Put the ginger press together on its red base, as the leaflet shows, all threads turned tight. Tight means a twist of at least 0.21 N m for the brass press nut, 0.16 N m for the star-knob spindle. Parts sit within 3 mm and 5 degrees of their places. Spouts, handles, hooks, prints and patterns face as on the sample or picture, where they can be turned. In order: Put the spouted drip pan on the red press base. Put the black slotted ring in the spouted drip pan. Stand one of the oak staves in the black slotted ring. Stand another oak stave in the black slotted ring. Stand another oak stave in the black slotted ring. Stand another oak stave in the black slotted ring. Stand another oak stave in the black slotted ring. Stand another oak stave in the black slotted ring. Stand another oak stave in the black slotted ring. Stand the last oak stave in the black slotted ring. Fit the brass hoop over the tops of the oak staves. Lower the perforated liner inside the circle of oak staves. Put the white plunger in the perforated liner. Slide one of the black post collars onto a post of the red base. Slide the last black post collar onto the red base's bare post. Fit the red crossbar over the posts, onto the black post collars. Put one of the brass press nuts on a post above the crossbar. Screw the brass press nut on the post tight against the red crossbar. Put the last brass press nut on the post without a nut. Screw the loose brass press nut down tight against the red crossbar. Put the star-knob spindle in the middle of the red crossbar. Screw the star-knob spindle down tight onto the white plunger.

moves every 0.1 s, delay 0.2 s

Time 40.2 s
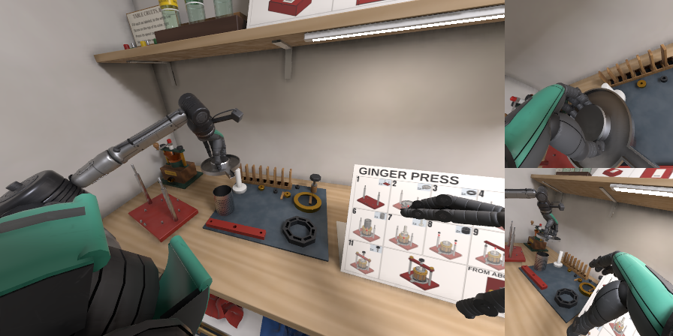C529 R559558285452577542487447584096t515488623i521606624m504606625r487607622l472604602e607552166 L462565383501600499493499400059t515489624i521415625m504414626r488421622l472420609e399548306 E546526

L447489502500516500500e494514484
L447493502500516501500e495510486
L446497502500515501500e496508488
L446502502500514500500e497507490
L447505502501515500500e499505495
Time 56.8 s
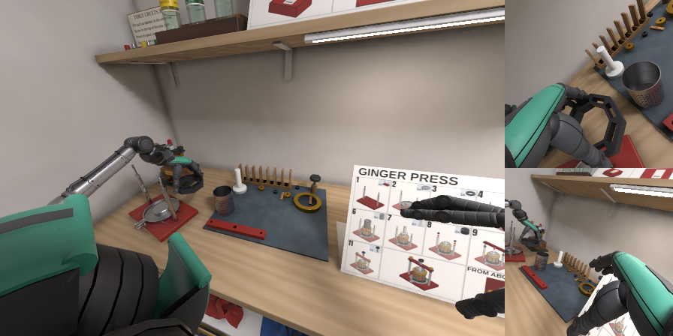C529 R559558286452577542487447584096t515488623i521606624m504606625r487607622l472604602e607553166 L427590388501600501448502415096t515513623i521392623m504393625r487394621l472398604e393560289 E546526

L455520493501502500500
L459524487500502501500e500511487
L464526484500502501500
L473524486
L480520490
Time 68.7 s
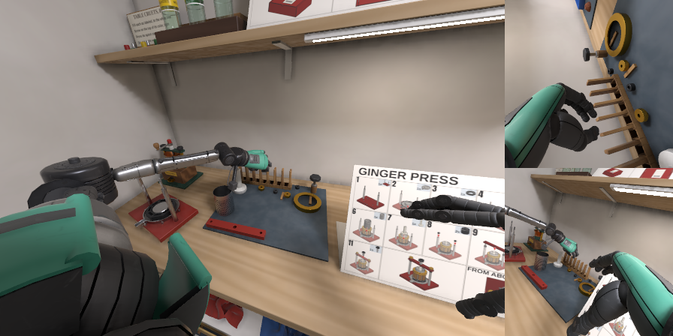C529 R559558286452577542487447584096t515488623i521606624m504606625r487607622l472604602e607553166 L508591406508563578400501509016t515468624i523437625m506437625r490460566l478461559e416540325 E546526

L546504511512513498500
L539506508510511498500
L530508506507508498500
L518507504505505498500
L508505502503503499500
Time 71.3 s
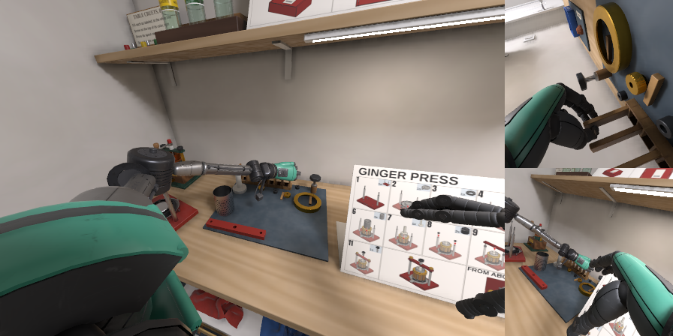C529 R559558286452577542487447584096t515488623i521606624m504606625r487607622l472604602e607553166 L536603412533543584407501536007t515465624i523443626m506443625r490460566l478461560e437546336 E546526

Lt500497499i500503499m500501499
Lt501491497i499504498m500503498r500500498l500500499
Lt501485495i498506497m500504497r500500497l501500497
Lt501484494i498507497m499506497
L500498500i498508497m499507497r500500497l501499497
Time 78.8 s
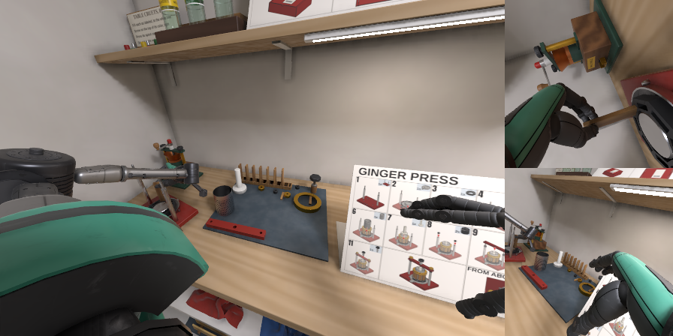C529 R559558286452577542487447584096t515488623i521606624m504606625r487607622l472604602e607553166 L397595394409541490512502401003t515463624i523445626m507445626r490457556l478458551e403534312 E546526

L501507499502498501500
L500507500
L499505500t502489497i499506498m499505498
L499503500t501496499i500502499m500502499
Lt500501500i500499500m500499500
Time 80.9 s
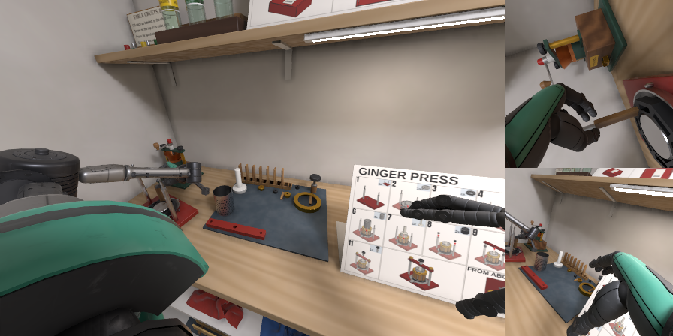C529 R559558286452577542487447584096t515488623i521606624m504606625r487607622l472604602e607553166 L400592394411543487517505402018t515470625i524437626m506437626r490460566l478461559e404535313 E546526

L526496516504490487500
L527497516504489485500
L528498516504489485500
L528498516505489486500
L528498516506489487500
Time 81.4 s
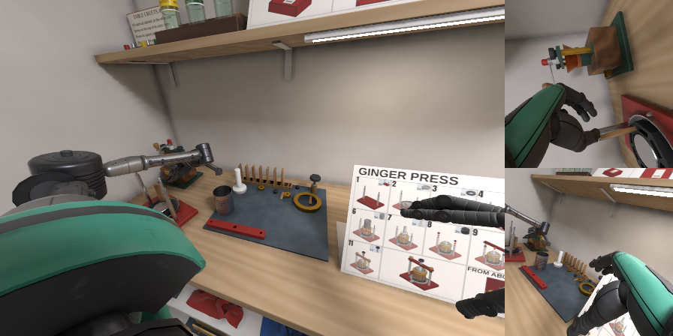C529 R559558286452577542487447584096t515488623i521606624m504606625r487607622l472604602e607553166 L413590402427563475536505407019t515470625i524436626m506437626r490460566l479461559e413540322 E546526

L527498515507489487500
L527498515508490487500
L527498515508490488500
L527499515508489488500
L527499515509489488500
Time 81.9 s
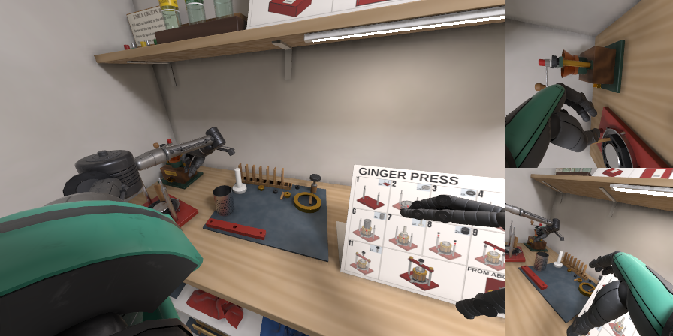C529 R559558286452577542487447584096t515488623i521606624m504606625r487607622l472604602e607553166 L428590410450582472555505416019t515470625i524436626m506437626r490460566l479461559e424544330 E546526

L527499515509489489500
L527499515510489489500
L527499514511489489500
L527498514511489490500e519497507
L527499514511489491500e519498505
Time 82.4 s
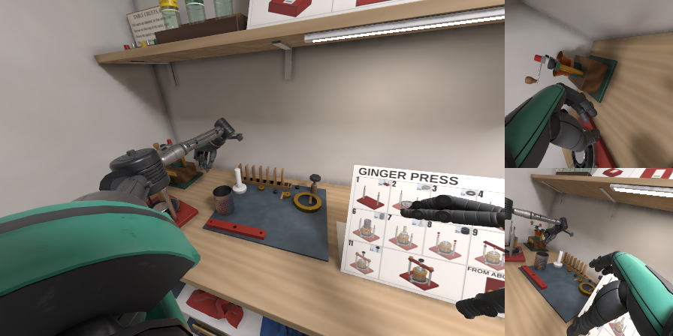C529 R559558286452577542487447584096t515488623i521606624m504606625r487607622l472604602e607553166 L444590418475594479572504430019t515470625i524436626m506437626r490460566l479461559e436546335 E546526

L527499514512489491500
L527500513512489491500
L527500514512489492500
L528500514513489493500
L528500513513489493500
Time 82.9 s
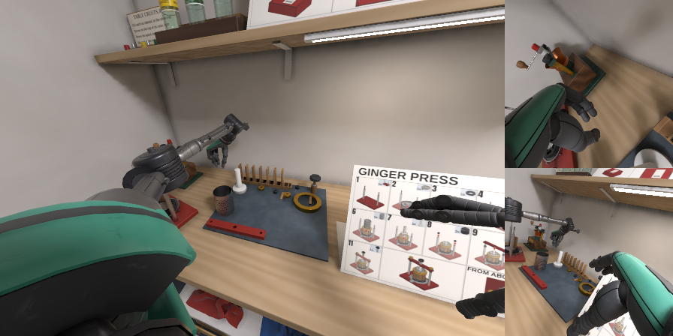C529 R559558286452577542487447584096t515488623i521606624m504606625r487607622l472604602e607553166 L459590427494600496585503447019t515470625i524436626m506437626r490460566l479461559e446546338 E546526

L527500513513490493500
L525502512512490494500
L521504510511492495500
L516506508508494497500
L510506505505496498500
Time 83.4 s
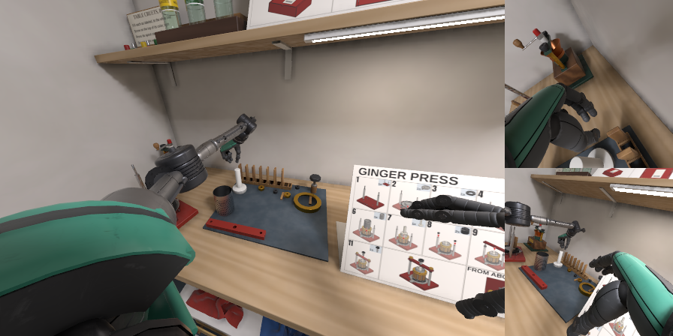C529 R559558286452577542487447584096t515488623i521606624m504606625r487607622l472604602e607553166 L474591434505598519593502464019t515470625i524436626m506437626r490460566l479461559e457548339 E546526

L506505502503498499500
hold
L500501500
hold
hold
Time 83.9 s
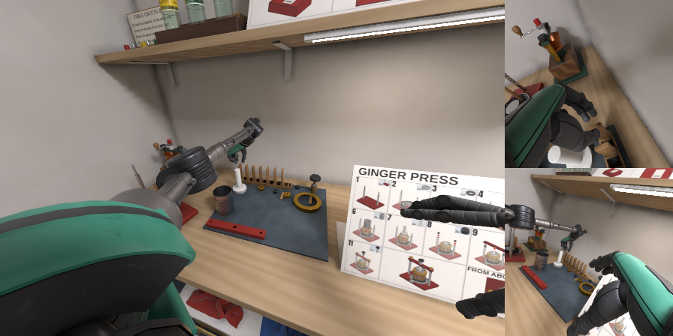C529 R559558286452577542487447584096t515488623i521606624m504606625r487607622l472604602e607553166 L478593436507596526595501469019t515470625i524436626m506437626r490460566l479461559e460549339 E546526

L500502500500500499500
L499504500
L498507499
L499510499
L500511500
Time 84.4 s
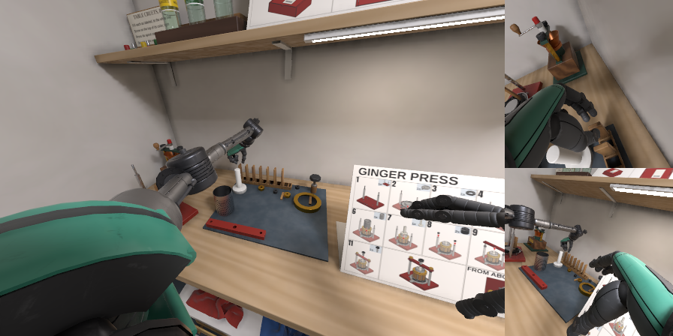C529 R559558286452577542487447584096t515488623i521606624m504606625r487607622l472604602e607553166 L478594437508596526595501469019t515470625i524436626m506437626r490460566l479461559e460550339 E546526

L500510500
L500508500
L500505500
L500502500
hold
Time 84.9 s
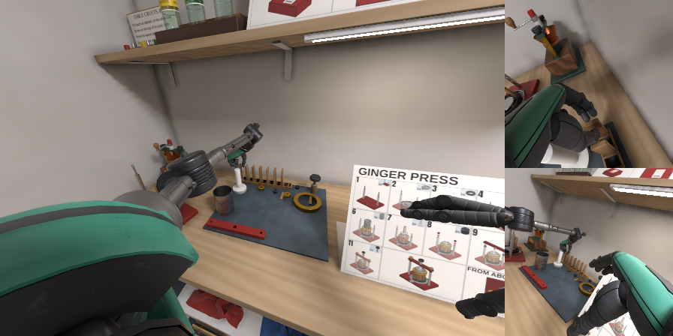C529 R559558286452577542487447584096t515488623i521606624m504606625r487607622l472604602e607553166 L477600436508596526595500469019t515470625i524436626m506437626r490460566l479461559e460551339 E546526

Lt500496500i500505500m500504500
Lt500494500i500507500m500506500
Lt500494499i500507499m500506499
Lt500494499i499507499m500507499
Lt500495500i500507500m500506500
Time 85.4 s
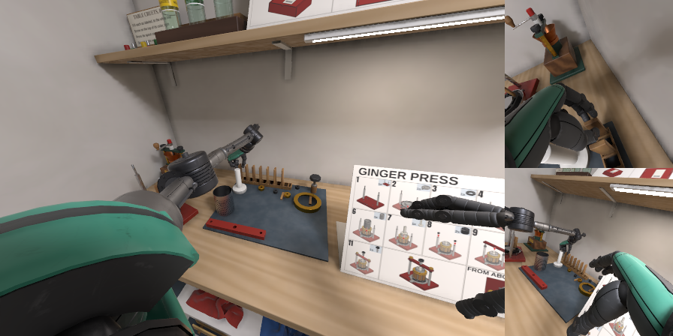C529 R559558286452577542487447584096t515488623i521606624m504606625r487607622l472604602e607553166 L477600436508596526595500469010t515466625i524441626m506441626r490460566l479461559e460551339 E546526

Lt500500499i500501500m500501500
Lt501494498i499502498m499502498r500500499l500500499
Lt501487495i498503497m499504496r500500497l500500497
Lt502484495i498505498m499506497
L500497500t502486495r500500497
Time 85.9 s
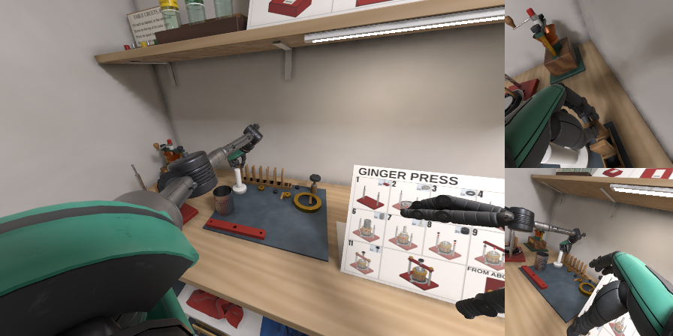C529 R559558286452577542487447584096t515488623i521606624m504606625r487607622l472604602e607553166 L477600436508596526595501469005t515465624i524445625m506445625r490460565l479461559e460551339 E546526

L500493500i499507497m500506497r500500497l501499498
L500487499t501488496m500507497l501499498
L499483499r500500497l501499498
L496481497r500500497l500500498
L492481494
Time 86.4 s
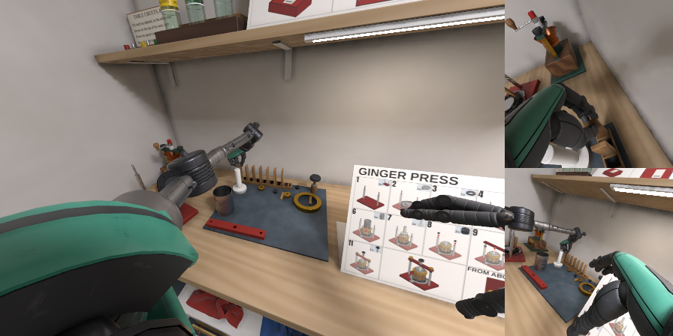C529 R559558286452577542487447584096t515488623i521606624m504606625r487607622l472604602e607553166 L477596436508596526595501469004t515463624i524445625m506445625r490460561l479460555e459550339 E546526

L483483488501501501500r500499497l500500498e465495498
L474487481501502502500
L464492475501502502500
L459494470502503502500r500499499l500499499
L456495468502503503500
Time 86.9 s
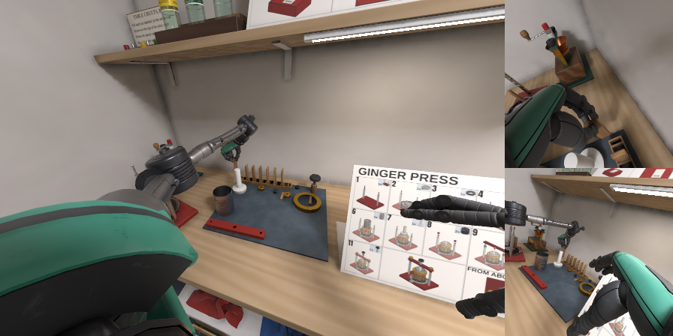C529 R559558286452577542487447584096t515488623i521606624m504606625r487607622l472604602e607553166 L469588430506596527594503467004t515463624i524445625m506445625r490459557l479460552e440548336 E546526

L455496467501503503500
L455496467501503503500r499499499l500499499
L455496467501503503500
L456496467502503503500e460475463
L456496466502503503500e464475459
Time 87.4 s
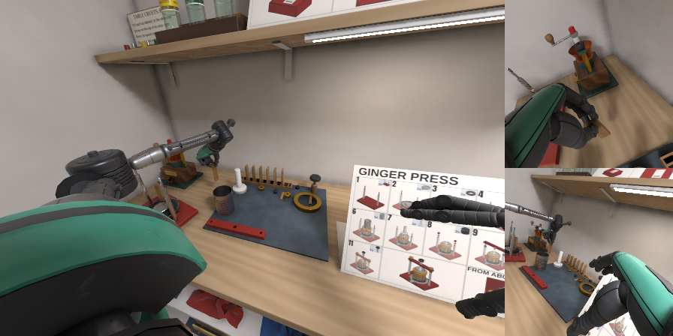C529 R559558286452577542487447584096t515488623i521606624m504606625r487607622l472604602e607553166 L446586413503595531592509462004t515463624i524445625m506445625r490458556l478458551e411538321 E546526

L456496466502503503500
L456497466502504504500
L457497466502504504500
L456497467503504504500
L456498468504505505500
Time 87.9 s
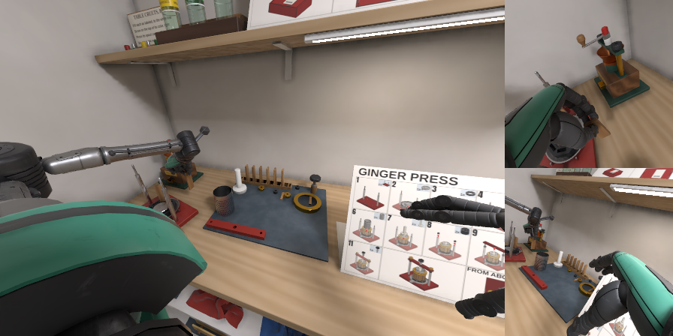C529 R559558286452577542487447584096t515488623i521606624m504606625r487607622l472604602e607553166 L423585395499594535589516457004t515463624i524445625m506445625r490458556l478458551e396525298 E546526

L456500471505507506500
L459504478506508507500
L464508486506507507500
L474512494505506506500
L483513500504505505500
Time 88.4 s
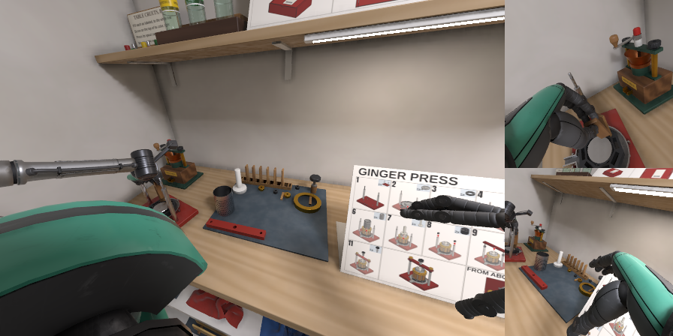C529 R559558286452577542487447584096t515488623i521606624m504606625r487607622l472604602e607553167 L401585381495590543581529449004t515463624i524445625m506445625r490458556l478458551e391517275 E546526

L492511502503503503500
L497507502
L500504501
hold
hold
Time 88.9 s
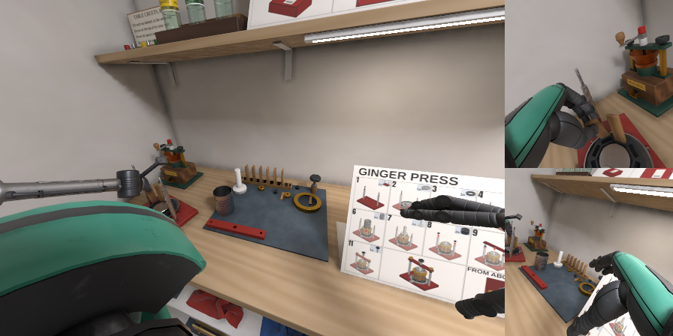C529 R559558286452577542487447584096t515488623i521606624m504606625r487607622l472604602e607553166 L394590381493587548576536446004t515463624i524445625m506445625r490458556l478458551e390519273 E546526

hold
L502503501499499501500
L503507502498497502500
L503506500
L502503498499499501500
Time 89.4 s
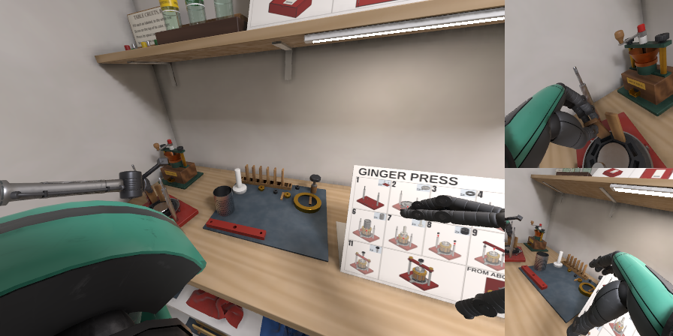C529 R559558286452577542487447584096t515488623i521606624m504606625r487607622l472604602e607553166 L395592381491588547577537447004t515463624i524445625m506445625r490458556l478458551e390519276 E546526

L501501496
L500500496499500499500
L496498501495500496500
L493497507490499492500
L491497512487499489500
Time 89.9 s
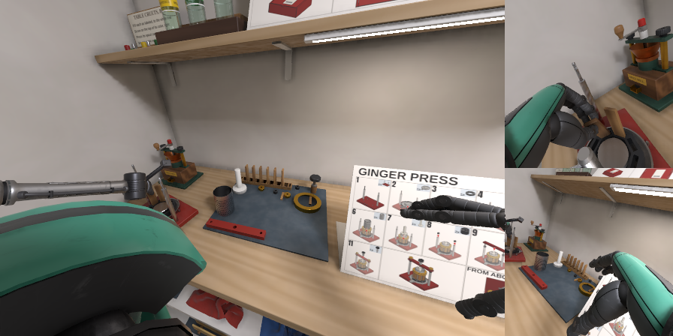C529 R559558286452577542487447584096t515488623i521606624m504606625r487607622l472604602e607553166 L395593380491590544578533447004t515463624i524445625m506445625r490458556l478458551e391518276 E546526

L490497513487499488500
L490497513487499488500
L492499512488500489500
L495500509492500492500
L497501506495500495500i499505498m499507496r500499500
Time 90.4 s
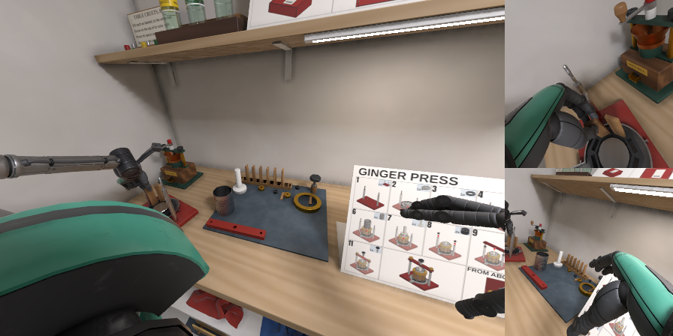C529 R559558286452577542487447584096t515488623i521606624m504606625r487607622l472604602e607553166 L390592386509597522582505444004t515463624i524445625m506445625r490458556l478458551e393515283 E546526

hold
hold
hold
hold
L499501500500500499500
L499504501499501498500
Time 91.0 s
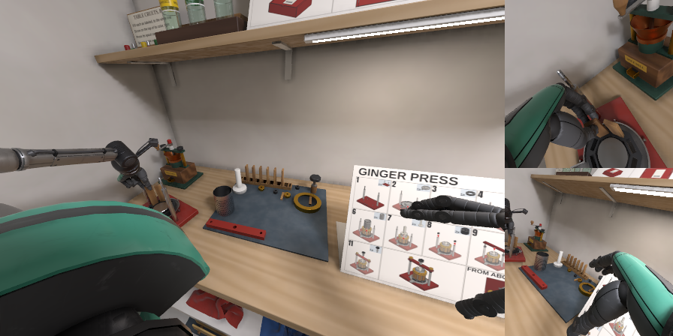C529 R559558286452577542487447584096t515488623i521606624m504606625r487607622l472604602e607553166 L389593388513598518583499444004t515463624i524445625m505445625r490457556l478458551e393516285 E546526

L498506501499501498500
L497508501499500498500
L498507501
L499505500500500499500t500490497i499505499m500505498
L500502500t500497499i500502499m500502499
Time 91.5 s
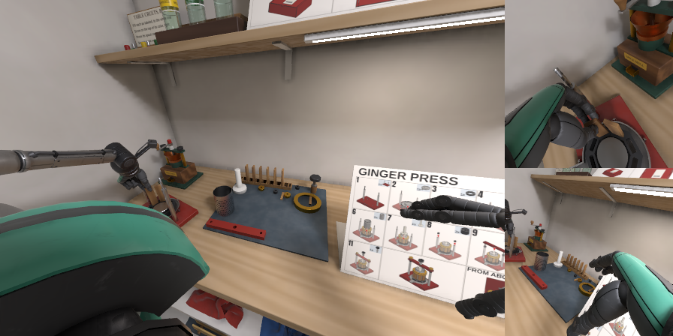C529 R559558286452577542487447584096t515488623i521606624m504606625r487607622l472604602e607553166 L388595388516597516582496443004t515463624i524445625m505445625r490457556l478458551e393517286 E546526

Lt500501500i500499500m500499500
L500500500t500501500i500498500m500499500
Lt500501500i500498500m500498500
Lt500502500i500497500m500498500
Lt500503500i500497500m500497500
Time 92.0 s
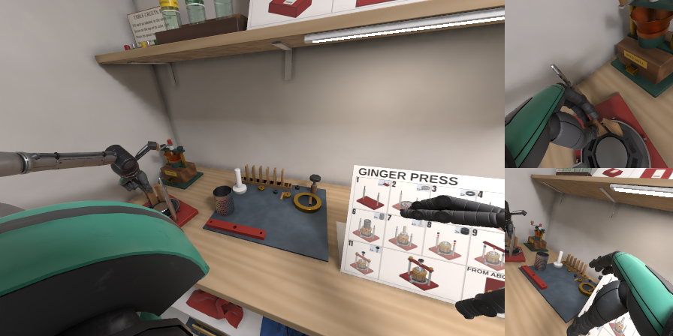C529 R559558286452577542487447584096t515488623i521606624m504606625r487607622l472604602e607553166 L388596388517597516582495443007t515465624i524443625m506443625r490457556l478458551e393518286 E546526

Li500497500m500496500r500501501l500501501
Li500497500r500501502
Lr500502506l501502505
Lm501499500r500501504l501501503
L500497500m501499500r500501507l501502506
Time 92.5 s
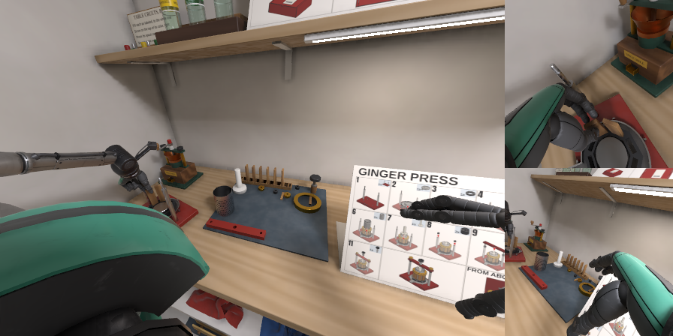C529 R559558286452577542487447584096t515488623i521606624m504606625r487607622l472604602e607553166 L388596388517597516582495443014t515468624i524439625m506439625r490458557l478459552e393518286 E546526

L501493500t500502500i499499500m500498500
L505489500500499500500m500498500r500501504l500501504
L510486502r500500502
L520485505501498500500
L530486509501497500500
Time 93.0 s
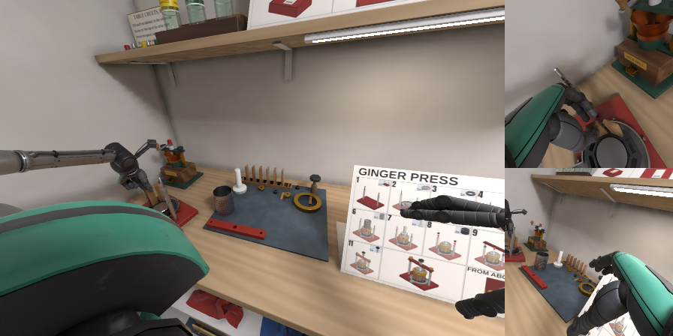C529 R559558286452577542487447584096t515488623i521606624m504606625r487607622l472604602e607553166 L390593388517597516583495444018t514470624i523437625m506437625r490460565l478461559e393517286 E546526

L540489513501496500500
L546492516501495501500
L549496520501495501500
L549498522501496500500
L549499524501496500500
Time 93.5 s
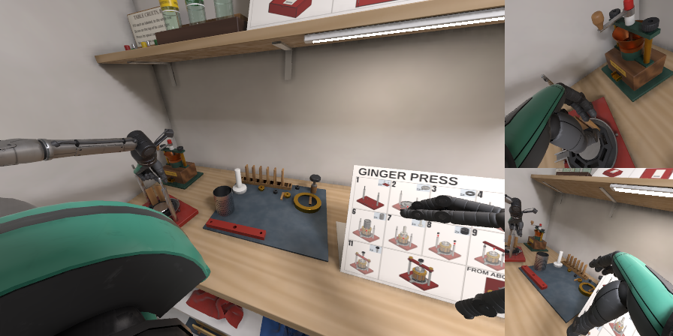C529 R559558286452577542487447584096t515488623i521606624m504606625r487607622l472604602e607553166 L408587394515597519586497449018t514470624i523437625m506436625r490460566l478461559e397518296 E546526

L549500524501496500500
L549502524501496500500
L548502524501497500500
L548503524500497500500
L548503524500497501500
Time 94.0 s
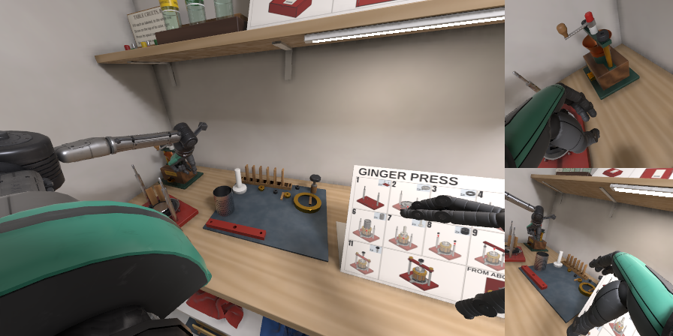C529 R559558286452577542487447584096t515488623i521606624m504606625r487607622l472604602e607553166 L434587407513597522590498456018t514470624i523437625m506436625r490460566l478461559e406531316 E546526

L549503524501497501500
L550503524501497500500
L550504523501497500500e552526526
L549504523501497501500
L548503523502497501500
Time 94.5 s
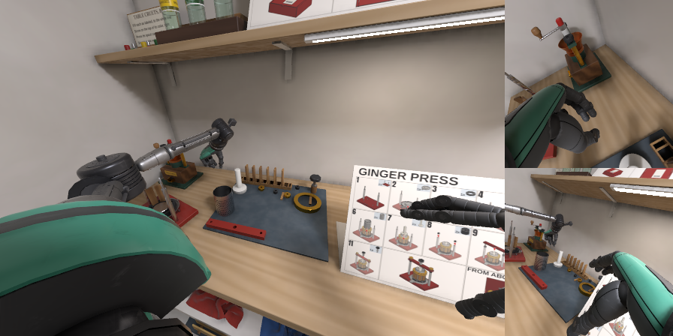C529 R559558286452577542487447584096t515488623i521606624m504606625r487607622l472604602e607553166 L460589420511597523592499461018t514470624i523437625m506436625r490460566l478461559e430550332 E546526

L546505522
L538506518501498500500
L529507514
L518506509501499501500
L509505505
